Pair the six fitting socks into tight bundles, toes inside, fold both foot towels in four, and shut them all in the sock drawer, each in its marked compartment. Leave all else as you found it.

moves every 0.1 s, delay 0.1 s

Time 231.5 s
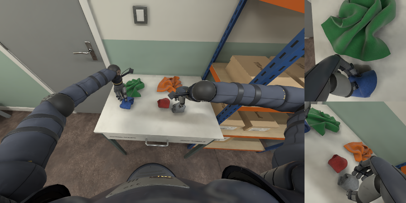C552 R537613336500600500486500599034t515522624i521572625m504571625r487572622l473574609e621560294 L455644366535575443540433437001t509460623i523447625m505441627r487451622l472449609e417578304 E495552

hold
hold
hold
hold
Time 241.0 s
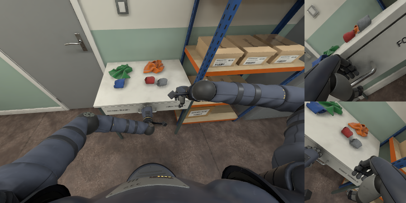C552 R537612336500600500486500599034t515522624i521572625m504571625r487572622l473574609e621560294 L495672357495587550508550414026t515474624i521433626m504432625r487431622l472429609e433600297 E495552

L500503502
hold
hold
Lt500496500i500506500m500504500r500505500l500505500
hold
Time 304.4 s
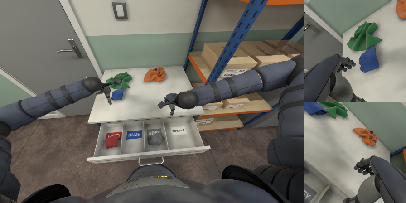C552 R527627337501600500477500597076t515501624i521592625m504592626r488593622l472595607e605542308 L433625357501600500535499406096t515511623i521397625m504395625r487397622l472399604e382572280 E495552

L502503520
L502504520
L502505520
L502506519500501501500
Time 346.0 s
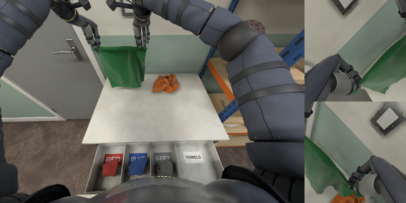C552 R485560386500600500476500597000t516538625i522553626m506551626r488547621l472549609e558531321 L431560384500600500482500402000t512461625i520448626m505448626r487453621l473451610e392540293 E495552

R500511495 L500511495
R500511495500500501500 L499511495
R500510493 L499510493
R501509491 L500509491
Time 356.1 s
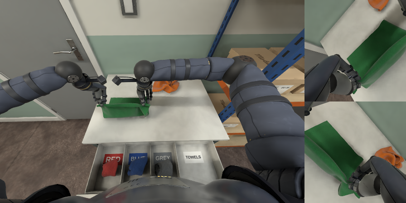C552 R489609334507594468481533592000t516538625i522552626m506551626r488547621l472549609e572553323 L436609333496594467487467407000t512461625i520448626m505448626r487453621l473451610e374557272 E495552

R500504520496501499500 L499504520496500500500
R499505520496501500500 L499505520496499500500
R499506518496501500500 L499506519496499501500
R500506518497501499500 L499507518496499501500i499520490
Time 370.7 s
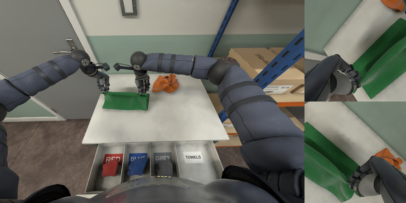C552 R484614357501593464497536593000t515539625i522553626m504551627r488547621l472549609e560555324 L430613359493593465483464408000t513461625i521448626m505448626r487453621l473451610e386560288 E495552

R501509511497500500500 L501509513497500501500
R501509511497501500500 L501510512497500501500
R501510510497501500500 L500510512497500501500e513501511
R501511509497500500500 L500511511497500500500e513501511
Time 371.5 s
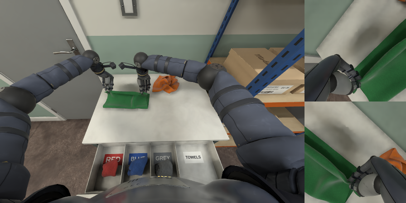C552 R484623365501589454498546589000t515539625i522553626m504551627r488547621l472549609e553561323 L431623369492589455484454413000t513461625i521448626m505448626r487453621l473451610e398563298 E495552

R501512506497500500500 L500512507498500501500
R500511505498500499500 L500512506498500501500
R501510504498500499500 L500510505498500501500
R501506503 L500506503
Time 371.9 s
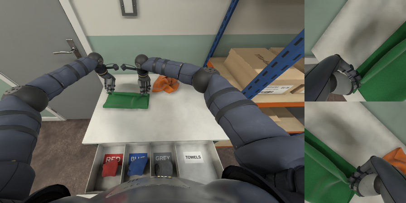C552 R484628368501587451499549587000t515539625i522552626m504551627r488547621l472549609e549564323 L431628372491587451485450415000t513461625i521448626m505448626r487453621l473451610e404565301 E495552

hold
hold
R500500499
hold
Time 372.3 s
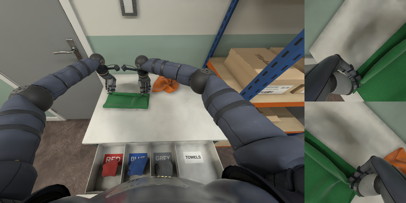C552 R485629368501587450499550587000t515539625i522552626m504551627r488547621l472549609e549564323 L431629372490586451485450415000t513461625i521448626m505448626r487453621l473451610e404566301 E495552

R501503501499501500500 L499503501499500500500
R501505501 L499505501
R501506501499500501500 L500506501499500499500
R501507501498500501500 L500506501498500500500
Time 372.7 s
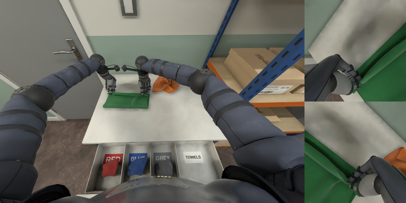C552 R485630368501586449499551586000t515539625i522552626m504551627r488547621l472549609e548565322 L431631373490586450485449415000t513461625i521448626m505448626r487453621l473451610e406567302 E495552

R501507501 L500506501
R501506501499500500500 L499506501499500500500
R501504500
hold
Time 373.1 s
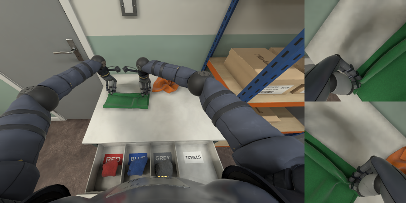C552 R485633369500585447499553585000t515539625i522552626m504551627r488547621l472549609e547567322 L431633373491585448485447416000t513461625i521448626m505448626r487453621l473451610e408568303 E495552

L500500500
hold
Rt505538480m501487493 Lt507462480
R501500500t503527487i498488494m500494496r499506501l499505501 Lt505473487i498511494m499505496r500494501l499495500
R501499500t501503497i499505499m500509499r499514501l498513501 L499499500t503497497i499492500m499492499r499486501l497485501
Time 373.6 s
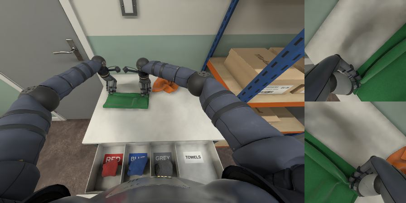C552 R485633369500585447499553585000t515539625i522553626m504551627r487548622l472550610e547567322 L431633373491585448485447416000t513461625i521447626m505447626r487452621l473450610e408568303 E495552

R501498500t500486499i499516499m500515499r499521500l499519500 L499498500t502515500i500483501m499482501r500479500l499481500
Rt500482500i499515499m501513499r500515500l501518499 L500498500t503518500i501484500m500484500r500483500l500485500
R500498500t499483501i500514500m500514500r501509499l502511499 L501498499t501517500i500488499r501491500l501492499
R500498499t500493500i500505500m500511500r501505500 L501497499t500506500i500496499m500497499r501496500l501494499
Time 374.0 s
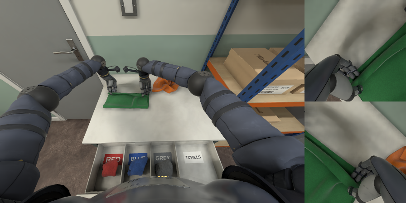C552 R485633369500585447499553585029t515524624i521570625m504567625r487568622l472572609e547566322 L431633373491585448485447416031t515476624i521430625m504430625r487431622l472431610e408568303 E495552

R500498499t500499500m500508500
R500498499499500499500t500501500i500499500m500501500 L500498500499500500500i500501500
R500498500m500497500 L500498500t500499500
R500498500 L501498500
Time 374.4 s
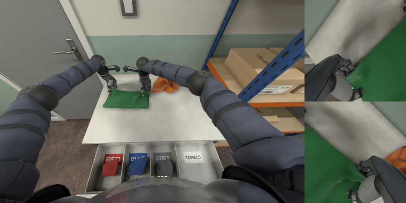C552 R485632369501585447500553585034t515523624i521571625m504572625r487571622l472573609e547566322 L431632373491584447485447417033t515477624i521429625m504429625r488429622l472427609e408567303 E495552

R500498500 L501498499
R500498499 L500498499
hold
hold
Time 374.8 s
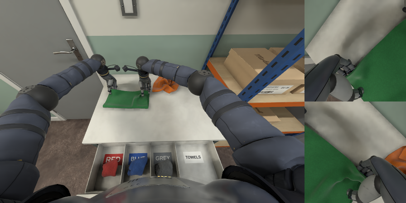C552 R485631368501585447500553585033t515523624i521571625m504571625r487571622l472573609e547566322 L431631373491585447485447417033t515477624i521429625m504429625r488429622l472427609e408567303 E495552

hold
R500499506504499500500 L500499506504501500500t500507500i500493500m500493500r500493500l500493500
R500498513508499500500 L500498513507502499500
R500497515509499500500 L499497514509502498500m500495500
R500497513509499501500 L499497513509502498500m500499500l500499500
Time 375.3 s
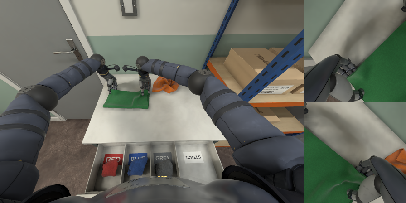C552 R485631372501588453499547588032t515523624i521571625m504571625r487571622l472573609e547565322 L431631377491588453483452414045t515483624i521423625m504423625r488423622l472421609e407567302 E495552

R501496511509499501500 L498496511509502498500
R501495510508499500500 L497495509509504498500
R501493509507499500500 L497493507508506498500
R502491507507499501500 L497491505507508498500e490495495
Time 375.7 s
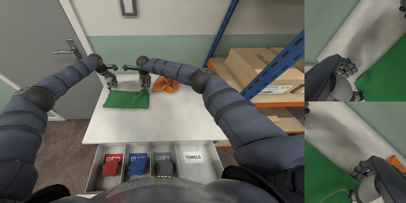C552 R485629378501594466497534594032t515523624i521571625m504571625r487571622l472573609e550563323 L429629382491594468475466409046t515484624i521423625m504423625r488422622l473420609e403567300 E495552

R503489506507499501500 L497488505507509497500
R503488506506499500500 L497487504507509497500
R502487505506498500500 L497488503507509497500
R502487502506498500500 L496490502507509497500
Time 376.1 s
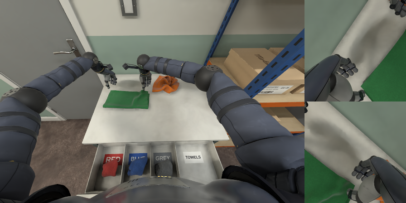C552 R486625381501597474495526596032t515523624i521571625m504571625r487571622l472573609e553560323 L428624384491597478463476410046t515484624i521423625m504423625r488422622l473420609e399566298 E495552

R504487500506499500500 L496492500506510497500
R505487498505499501500 L497494498505511497500
R508487497504499501500 L496496496503512497500
R512487496503499500500 L495496494503512497500
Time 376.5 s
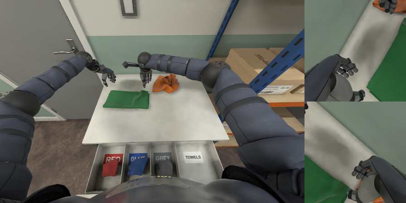C552 R488619381501598482492518598032t515523624i521571625m504571625r487571622l472573609e560557324 L427621384493599487448485416046t515484624i521423625m504423625r488422622l473420609e395567295 E495552

R515486496503499500500 L495496492503513498500
R517485494504499500500 L496496490503513498500
R520486493504499500500 L496497489502513497500
R522486493503499501500 L496497488502513497500
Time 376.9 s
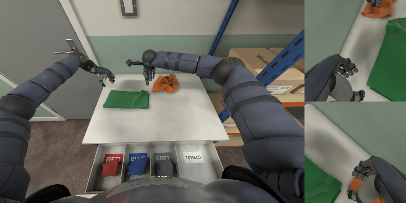C552 R495613379501599488491512599032t515523624i521571625m504571625r487571622l472573609e570553323 L425620381494600493433491427046t515484624i521423625m504423625r488422622l473420609e392568291 E495552

R522487493503499501500 L496497488502512497500
R522488492503499500500 L496498488502513497500
R522489492503499500500 L496498489503513497500
R521490493503498500500 L497499489503512498500
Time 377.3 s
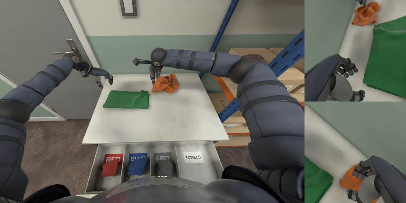C552 R505607376500600494490506599032t515523624i521571625m504571625r487571622l472573609e582550320 L423619376498600498419497441046t515484624i521423625m504423625r488422622l473420609e388570288 E495552

R520491493503498500500 L499500490501512498500
R520491494502499500500 L499500491500513499500
R519492494501499500500 L499501492500513499500e501498502
R518493493 L499502492500512500500
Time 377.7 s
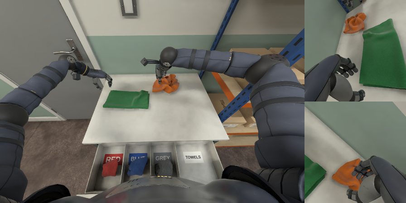C552 R514603373500600498487502599032t515523624i521571625m504571625r487571622l472573609e592548316 L423619371500600500408500460046t515484624i521423625m504423625r488422622l473420609e388570287 E495552

R518494493500499500500 L498502493500512500500
R518493493 L500502493500512500500
R518494493501499500500 L500504493500511500500
R518495493 L500504493500511500500
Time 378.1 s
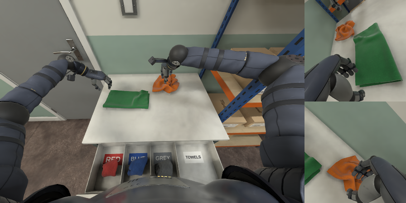C552 R521600371500600499486501599032t515523624i521571625m504571625r487571622l472573609e600547312 L422619369500600501403500475046t515484624i521423625m504423625r488422622l473420609e389571288 E495552

R517495494500499500500 L500504493500511500500
R517495494500499500500 L500504493499510500500
R516497493500499500500 L500504494499510500500
R516497493500499500500 L501504494500509500500
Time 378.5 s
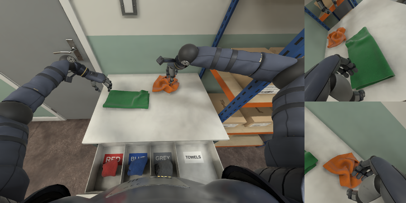C552 R529598368500600500485500599032t515523624i521571625m504571625r487571622l472573609e607547307 L422621366500600500400500491046t515484624i521423625m504423625r488422622l473420609e391571290 E495552

R515497494501499500500 L501504495500509500500
R513497495501499500500 L500504495500508500500
R508498497 L500502497500505500500
L500501499
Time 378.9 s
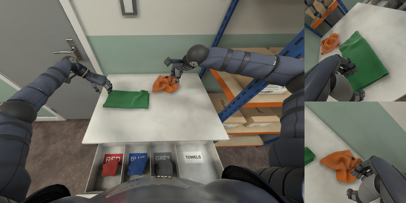C552 R535597366500600501483499599032t515523624i521571625m504571625r487571622l472573609e612547303 L422623363500600500400500504046t515484624i521423625m504423625r488422622l473420609e392572291 E495552

hold
hold
L501506499500500499500t500499500r500501500l500501500
L503513499500500497500t500494500i500502500m500501500
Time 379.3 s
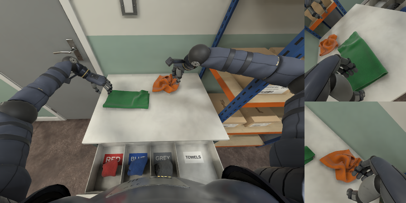C552 R535597365500600500483500599032t515523624i521571625m504571625r487571622l472573609e612547303 L422623363501600500400501504046t515484624i521423625m504423625r488422622l473420609e392573291 E495552

L503517499500500496500t500499500l500501500
L503518499500499495500t500494499i500503500m500502500
L503517499500499495500t500502500i500501500m500501500
L503515498499500496500
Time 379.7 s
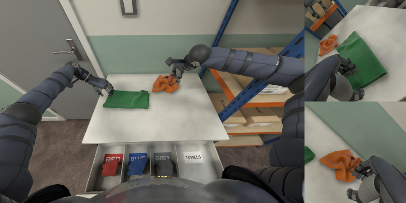C552 R535597366500600500483500599032t515523624i521571625m504571625r487571622l472573609e612547303 L424631363507600500400507504039t515479624i521425625m504424625r488423622l473421609e394577290 E495552

L501509499i500499500
hold
hold
hold
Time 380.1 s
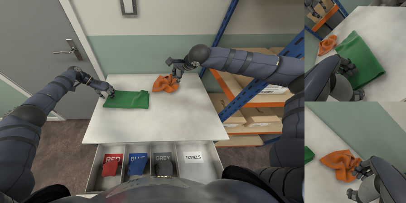C552 R535597366500600500483500599032t515523624i521571625m504571625r487571622l472573609e612547303 L425634363510600499401510504043t515482624i521424625m504424625r488423622l473421609e395579291 E495552

hold
L501501500
L501503500
L501504500
L500504500
L500503499
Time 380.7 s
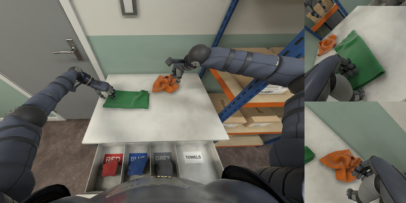C552 R535597366500600500483500599032t515523624i521571625m504571625r487571622l472573609e612547303 L425635363510600499401510504043t515482624i521424625m504424625r488423622l473421609e395579291 E495552

L500503499
L500504500
L500504500500500500500
hold
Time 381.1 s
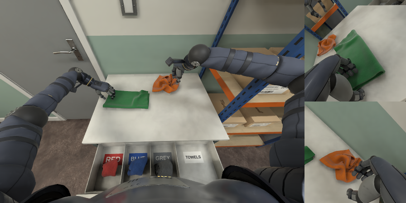C552 R535597366500600501483499599032t515523624i521571625m504571625r487571622l472573609e612547304 L425636363510600500401510504043t515482624i521424625m504424625r488423622l473421609e395579291 E495552

hold
Lt500495500i500504500m500504500r500505500l500505500
L501504500
L502504500i500504500m500505500r500505500l500505500
L502503499t499496500i500504500m500504500r500506500l500505500
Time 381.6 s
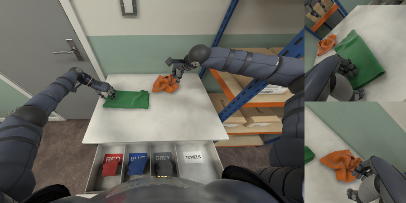C552 R535597366500600501483499599032t515523624i521571625m504571625r487571622l472573609e612547304 L425636363510600500401510504036t516479624i521428625m504428625r488428622l473426609e395579291 E495552

L502503499500500501500t499496500i500504500m500504500r500506500l500505500
Lt500496500i500504500m500504500r500506500l500505500
R500500500 L501503500t500496500i500504500m500504500r500506500l500505500
L501504500t500495500i500504500m500504500r500506500l500505500
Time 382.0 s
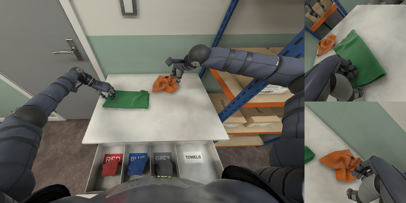C552 R535597366500600501483499599032t515523624i521571625m504571625r487571622l472573609e612547303 L426636363509600500400509504028t515475624i521432625m504433625r488435622l473433609e395580291 E495552

L501504500500500501500t500495500i500504500m500504500r500506500l500505500
Lt500495500i500504500m500504500r500506499l500505500
L500503499t500495500i500504500m500504501r500506499l500505500
L500504499t500495500i500505500m500504501r500506500l500505500
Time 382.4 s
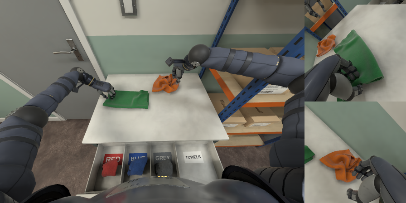C552 R535597366500600501483499599032t515523624i521571625m504571625r487571622l472573609e612547303 L427636363509600500400509504018t515470625i521437625m504437625r488443621l473439609e395580291 E495552

L500504499499500502500t500494500i500505500m500505500r500505500l500505500
L500504499t500494500i500506500m500506500r500505500l500505500
L500504500t500493500i500506500m500506500r500506500l500505500
L500504500t500492500i500507500m500506500r500505500l500505500
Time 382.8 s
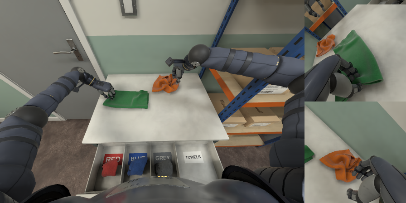C552 R535597366500600501483499599032t515523624i521571625m504571625r487571622l472573609e612547304 L428635363508600500400508504008t515465625i521442626m504442626r488449622l473446609e395580291 E495552

Lt500492499i500507499m500506499l500505500
L499505499t500490499i500508499m500506500l500504500
L499505499500499501500t500493498i500504499m500502499l500501500
L498504499t501479493i499511496m500505497l500501500
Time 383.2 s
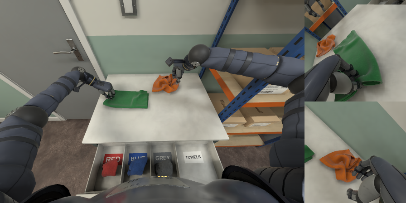C552 R535597366500600501483499599032t515523624i521571625m504571625r487571622l472573609e612547304 L428635363507600500400507504003t515464627i521446627m504445627r488452622l472451609e395580291 E495552

Lt503465485i498519492m501510495r500501500
Lt505456478i498522489m501513494
hold
Lt504456478i494520490
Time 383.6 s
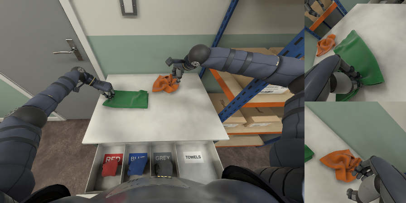C552 R535597366500600501483499599032t515523624i521571625m504571625r487571622l472573609e612547304 L428635363507600500400507504000t515461626i523447626m504447625r488453622l472451609e395580290 E495552

hold
hold
hold
L501500500500500502500
L503495500
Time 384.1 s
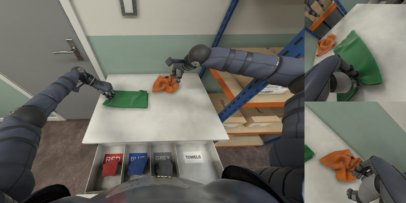C552 R535597366500600501483499599032t515523624i521571625m504571625r487571622l472573609e612547304 L428635363507600500400507504000t515460626i522446627m504447625r488453622l472451609e394579290 E495552

L504491500500500502500
L504488500500500503500
L505487500
L506487500500500502500
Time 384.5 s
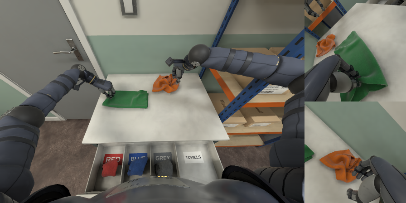C552 R535597365500600500483500599032t515523624i521571625m504571625r487571622l472573609e612547303 L430631362503600500400503504000t515460626i522446627m504447625r488453622l472451609e394577290 E495552

L506488500500500503500
L507488499500500503500
L507488499500500502500
L508488499500500502500
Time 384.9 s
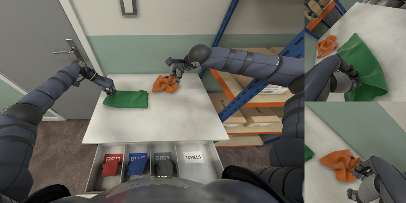C552 R535597365500600500483500599032t515523624i521571625m504571625r487571622l472573609e612547303 L432626362499600500400499504000t515460626i522446627m504447625r488453622l472451609e393575290 E495552

L509489500500501503500
L510490500500501504500
L511490500500500504500
L511489499500500504500
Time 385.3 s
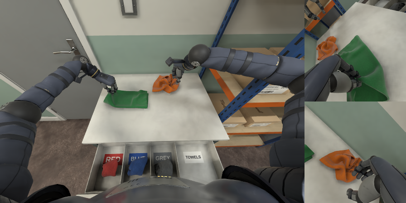C552 R535597365500600500483500599032t515523624i521571625m504571625r487571622l472573609e612547303 L436621362494600500400494505000t515460626i522446627m504447625r488453622l472451609e394573292 E495552

L512489499500500504500
L514489499500500504500e503490505
L516490499500500504500
L516489500500500504500
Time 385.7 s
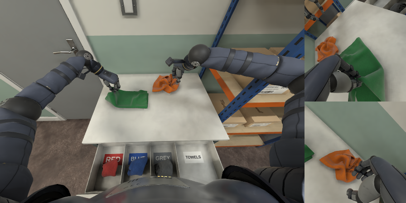C552 R535597365500600500483500599032t515523624i521571625m504571625r487571622l472573609e612547303 L442616362488599500401488504000t515460626i522446627m504447625r488453622l472451609e395569294 E495552

L516491499500500504500
L517491499500500505500
L517493499500500505500
L517494499501500504500
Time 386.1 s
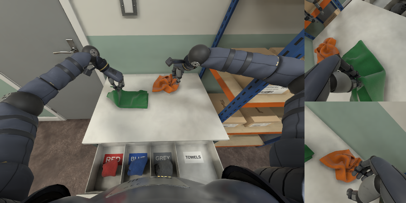C552 R535597365500600500483500599032t515523624i521571625m504571625r487571622l472573609e612547303 L449612362481598500402481505000t515460626i522446627m504447625r488453622l472451609e399567297 E495552

L517496499501500504500
L516498499500500504500
L516499499500500504500
L515500500500500504500
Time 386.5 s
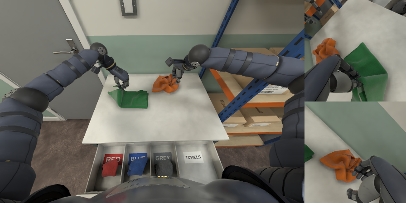C552 R535597365500600500483500599032t515523624i521571625m504571625r487571622l472573609e612547303 L456611361475597501403475504000t515460626i522446627m504447625r488453622l472451609e403566300 E495552

L515501500500500504500
L515502499500500505500
L515502499501500505500
L515502499501500504500
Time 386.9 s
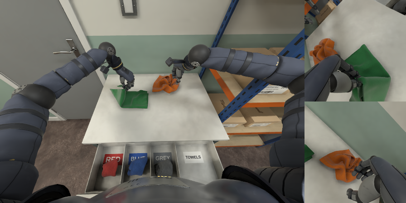C552 R535597365500600500483500599032t515523624i521571625m504571625r487571622l472573609e612547303 L462611361469595501405469504000t515460626i522446627m504447625r488453622l472451609e408565303 E495552

L514503499500500503500
L513504499500500503500
L513504499500500504500e511497505
L513505499500500504500e511496505
